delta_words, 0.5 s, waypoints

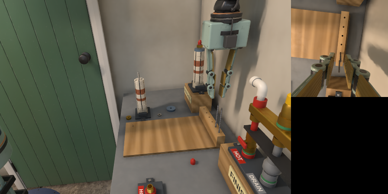R 236 317 616, -1 100 1, 100 1 2, 26. Base. Camera 534, -4 46 89, 100 9 0

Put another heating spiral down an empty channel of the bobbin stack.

R right 4 down 1 near 2 ccw 2 tipright 1 B500500500
